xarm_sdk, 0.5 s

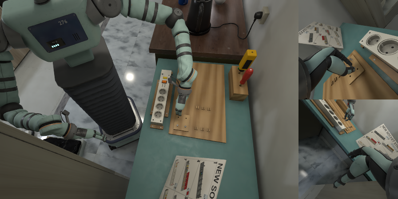R 439 -50 109, 0 0 -100, 47 88 0, 81, tips 13 -10 103, 18 89 104, 3 90 105. L 465 372 64, 4 -2 -100, -81 59 -5, 1, tips 12 -29 104, 13 -48 105, 5 -37 61. Base. Camera 769 163 819, -50 12 -86, 38 92 -9
right.set_servo_cartesian([439.0, -49.8, 108.6, 179.9, 0.0, 151.9])
right.set_gripper_position(850)
right.move_thumb(12.6, -10.4, 103.3)
right.move_index(17.8, 89.0, 104.3)
right.move_middle(3.4, 89.6, 105.3)
left.set_servo_cartesian([464.7, 372.2, 63.9, -177.3, 0.4, -126.0])
left.set_gripper_position(5)
left.move_thumb(12.4, -29.3, 104.4)
left.move_index(13.4, -48.0, 105.1)
left.move_middle(5.3, -36.7, 61.3)
base.move(0.0, 0.0, 0.0)

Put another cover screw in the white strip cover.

right.set_servo_cartesian([438.3, -49.6, 108.9, 179.9, 0.0, 151.9])
right.move_thumb(12.6, -10.3, 103.3)
left.set_servo_cartesian([366.7, 398.6, 88.0, -177.2, 0.1, -157.0])
left.set_gripper_position(0)
left.move_thumb(12.6, -31.0, 103.9)
left.move_index(13.2, -46.8, 105.1)
left.move_middle(5.2, -36.5, 61.4)
